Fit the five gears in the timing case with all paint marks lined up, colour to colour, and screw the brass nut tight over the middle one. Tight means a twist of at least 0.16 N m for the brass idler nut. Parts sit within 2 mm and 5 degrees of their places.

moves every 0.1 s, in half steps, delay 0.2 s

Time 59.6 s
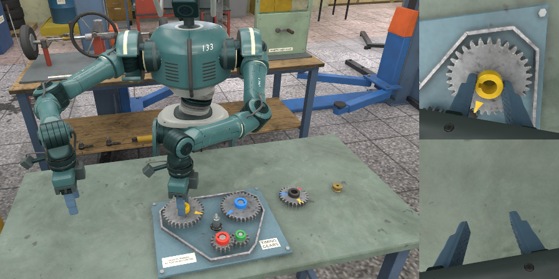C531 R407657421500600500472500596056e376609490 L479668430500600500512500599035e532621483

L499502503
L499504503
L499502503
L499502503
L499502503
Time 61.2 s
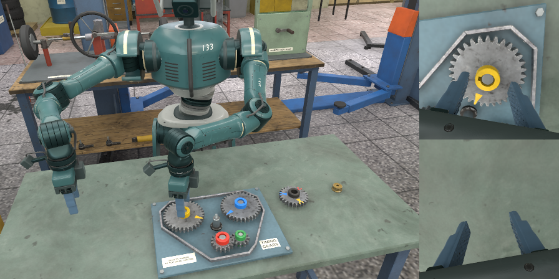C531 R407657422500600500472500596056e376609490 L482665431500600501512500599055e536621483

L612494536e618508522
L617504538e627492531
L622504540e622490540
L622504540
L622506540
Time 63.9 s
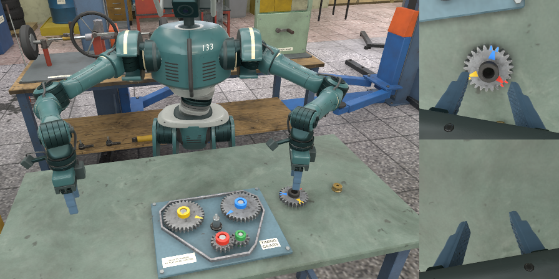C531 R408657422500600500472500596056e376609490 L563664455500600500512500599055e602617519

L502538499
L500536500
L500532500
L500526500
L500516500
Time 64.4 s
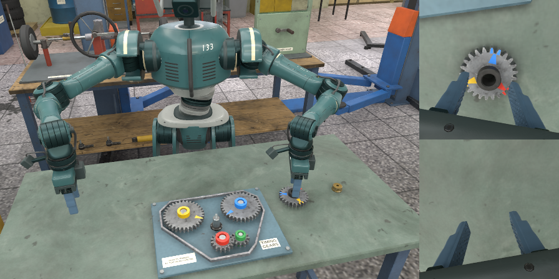C531 R408657422500600500472500596056e376609490 L564673455500600500512499599055e602621520

L500508500
hold
L500500500
L500500500500500500460
L500500500500500500460
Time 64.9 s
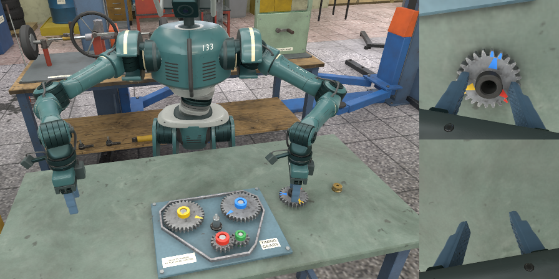C531 R407657422500600500472500596056e376609490 L564676455500600500512500599055e601621520

L500502500500500500460
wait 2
L500500500500500500460
L500500500500500500460
L500500500500500500464
hold
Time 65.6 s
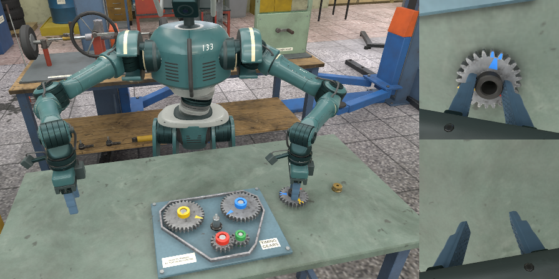C531 R407657422500600500472500596056e376609490 L564677455500600500512500599036e601621520

hold
L500478500500518500500
L497454499500538500500
L487422489500562500500
L469404480500580500500
L436426464500588500500
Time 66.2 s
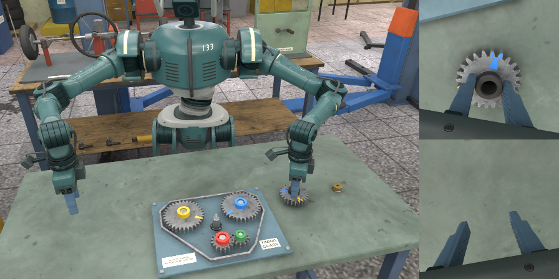C531 R408657422500600500472500596056e376609490 L564671455501600501531499595035e601619519

L405462448500590500500
L390490440500590500500
L389494439499588503500
L390496440499588503500
L389494439498588501500
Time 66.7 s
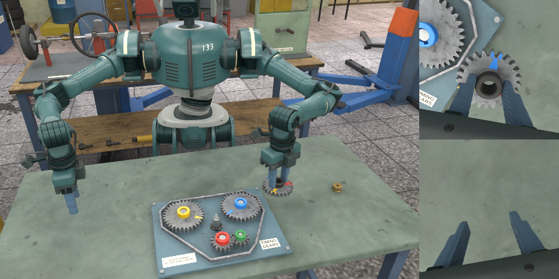C531 R407657421500600500472500596056e376609490 L542659443501600501590499543035e586617499

L389494439500588500500
L390496440500588500500
L406498450498588501500
L424500458498584501500
L448504471498566501500
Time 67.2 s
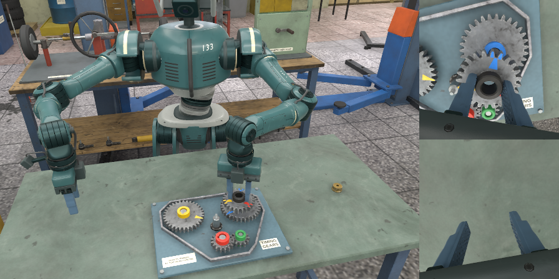C531 R407657421500600500472500596056e376609490 L513659428501600501593500463035e559613483

L470506482498544501500
L489504492500520500500
L496498497501506502500
hold
hold
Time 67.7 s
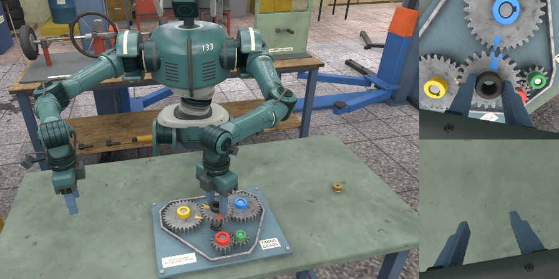C531 R408657422500600500472500596056e376609490 L503661423501600500569500427035e550611481

hold
L500498500
L499500498
L499502498
L498506501
L499508503
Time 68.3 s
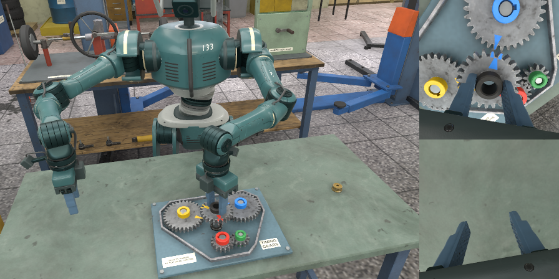C531 R408657422500600500472500596056e376609490 L503662422500600500568501427035e549611481

L500508500
L500506500
L500506500
L498506501
L500506500
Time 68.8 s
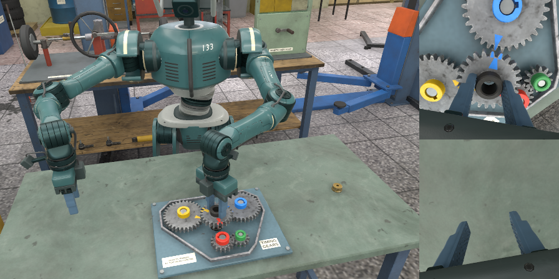C531 R408657422500600500472500596056e376609490 L503664422500600500569501427035e549612481

L501506502
L501508502
L501508502
L501508502
L501506502
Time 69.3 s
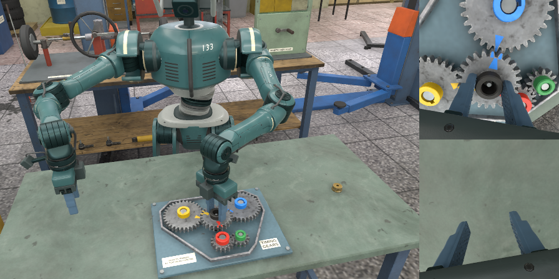C531 R407657422500600500472500596056e376609490 L503667422500600500568500427035e549614481

L499506503
L499508503
L501508502
L501508502
L501506502
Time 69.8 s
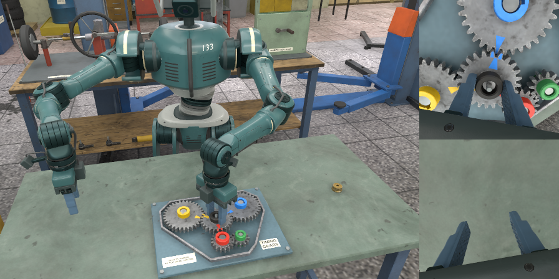C531 R408657421500600500472500596056e376609490 L503670422500600500569500427035e549615482

L501506502
L499506503
L501506502
hold
hold
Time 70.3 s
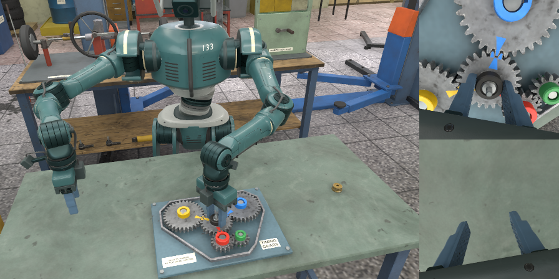C531 R408657422500600500472500596056e376609490 L503672422500600500569500427035e549616482

L501506502502500499511
L501498502
L499478503
L506458503500500500503
L538450516
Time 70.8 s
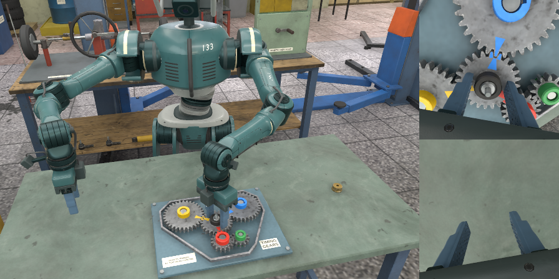C531 R408657422500600500472500596056e376609490 L503672422500600500569500427046e549616482

L571456533
L600474545
L616492554
L620502557
L623502558
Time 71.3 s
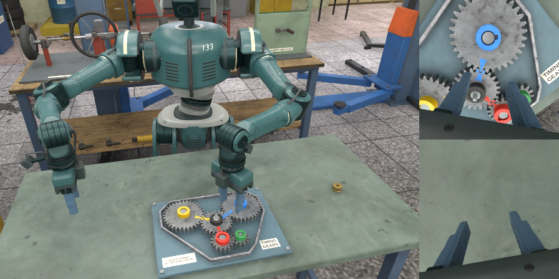C531 R408657422500600500472500596056e376609490 L516662428500600499568499427049e565613485

L619502555
L620504557
L622504556503500501500
L624502555
L619502555
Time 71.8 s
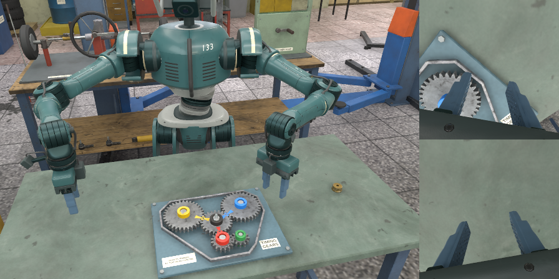C531 R407657422500600500472500596056e376609490 L548662443500600499568499427049e592613504

L619502555502500499500
L619502555
L618502553
L604502547
L583504538
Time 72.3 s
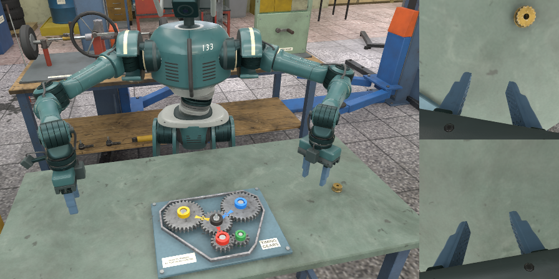C531 R407657422500600500472500596056e376609490 L584663458500600500568500427049e610607531

L556512525
L532516515502500499500
L514512506
hold
hold
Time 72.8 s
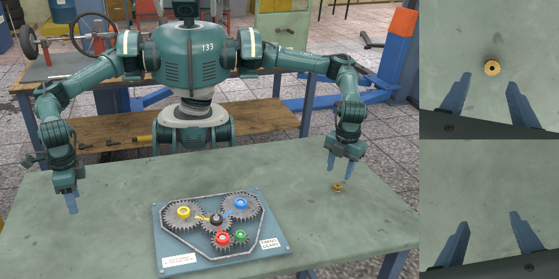C531 R408657422500600500472500596056e376609490 L600665466500600500568500427049e613604539

hold
L500510500
L502522499
L501534497
L501540497
L502540499
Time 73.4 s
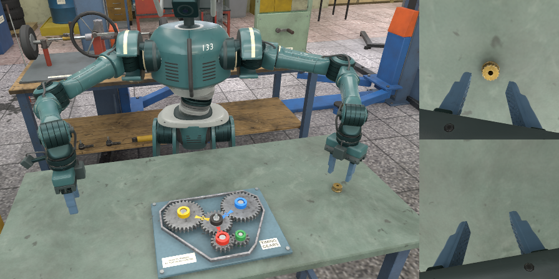C531 R407657422500600500472500596056e376609490 L601668466500600501568500427049e612606539

L500534500
L500526500
L500518500500500500460
L500508500500500500460
L500504500500500500460
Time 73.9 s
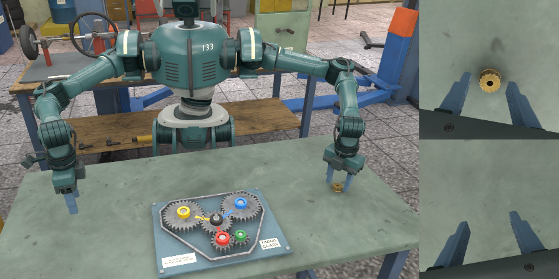C531 R408657422500600500472500596056e376609490 L601677465500600501568500427049e612608538

hold
L500500500500500500460
L500500500500500500461
hold
hold
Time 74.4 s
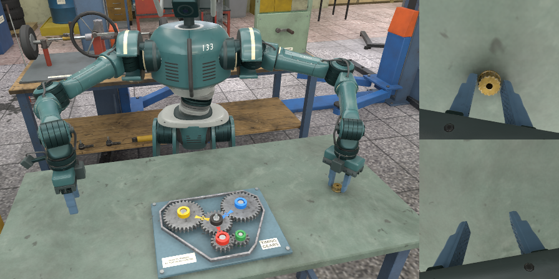C531 R408657422500600500472500596056e376609490 L601678465500600501568500427030e612608538

hold
L500480500500484500500
L497456499500466500500
L487426493499446498500
L470414486499432498500
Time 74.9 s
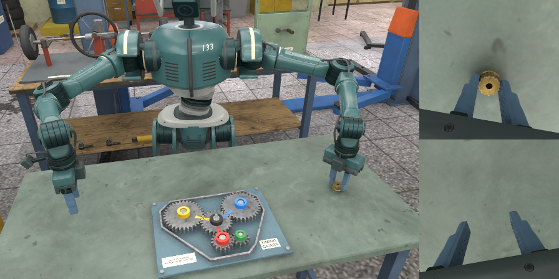C531 R408657422500600500472500596056e376609490 L601676465500600501574500433028e612608538

L437436470499426498500
L405468457500424500500
L390490449500424500500e471518423
L388496450500424500500
L385500449500422500500
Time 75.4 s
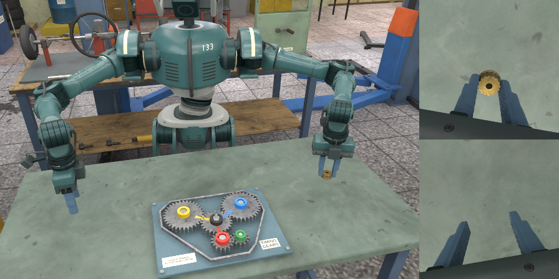C531 R408657422500600500472500596056e376609490 L582661457500600501600500497028e608608527

L385500449500422500500
L387500448499424498500
L390500449499424498500
L385500449497422499500
L387498448497422499500
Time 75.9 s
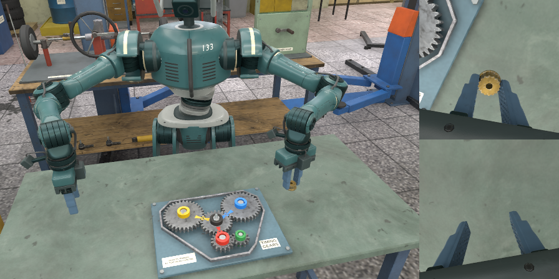C531 R408657422500600500472500596056e376609490 L555661445500600501583499556028e597613510

L388498450497424499500
L387500448498422501500
L387500448498424501500
L390498449497424499500
L403500456497422499500
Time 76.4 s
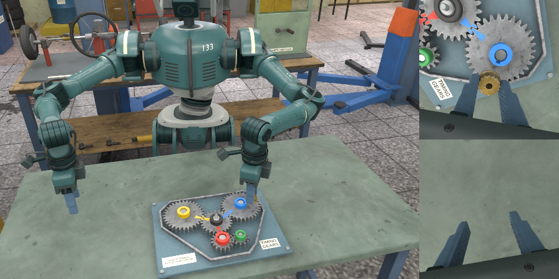C531 R408657422500600500472500596056e376609490 L522661431499600501519499598028e569616488

L421502465497426499500
L449504475498442501500
L469506484498462501500
L487504493498482501500
L495502498
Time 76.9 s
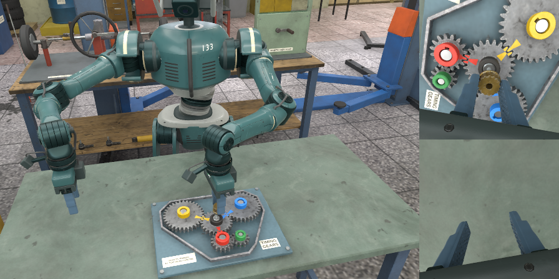C531 R407657422500600500472500596056e376609490 L503662423500600500463500593028e549615482

L500500500500500500500
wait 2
L502502499
L502506499
L503508501
L503508501
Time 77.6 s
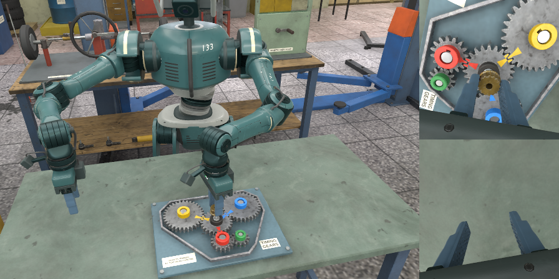C531 R407657422500600500472500596056e376609490 L502662422500600500461500592028e548615482

L500510500
L500510500
L500510500
L500508500
hold
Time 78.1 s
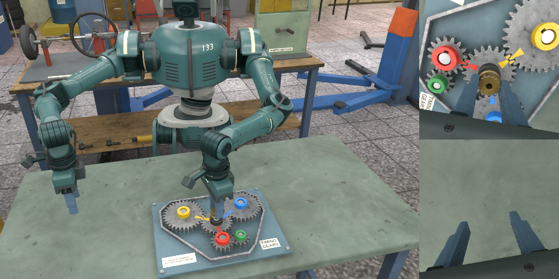C531 R407657422500600500472500596056e376609490 L503665422500600500461500592028e548617482

L500502500
hold
hold
L500502500502546499500
L500502500502592499500
L500502500502612499500
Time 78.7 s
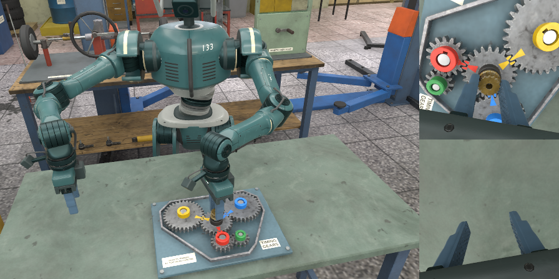C531 R408657422500600500472500596056e376609490 L503666422500600500463500593028e548617482

L500502500502610499500
L500504500502610499500
L500504500502612499500
L500504500502614499500
L500504500503612496500
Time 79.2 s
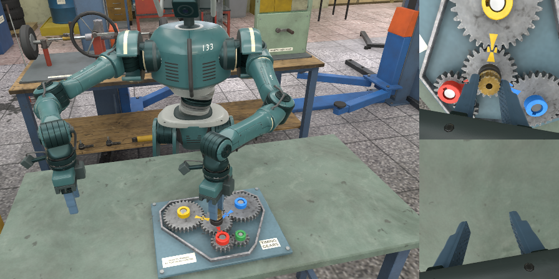C531 R408657422500600500472500596056e376609490 L503666422500600500551501586028e549614482

L500504500503610496500
L500504500502612499500
L500504500502614499500
L500504500502612499500
L500504500502612499500
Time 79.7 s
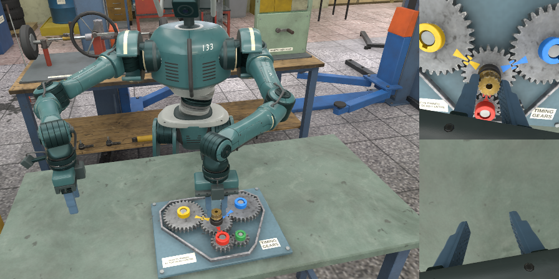C531 R408657422500600500472500596056e376609490 L503666422500600500600500499028e549612481

L500504500502614499500
L500504500502612499500
L500504500502612499500
L500504500502612499500
L500504500502614499500
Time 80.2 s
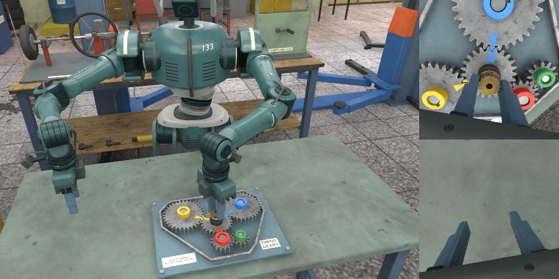C531 R408657422500600500472500596056e376609490 L502666422500600500550500414028e550610481

L500504500502614499500
L500504500502614499500
L500504500502610499500
L502504499502610499500
L502504499502614499500
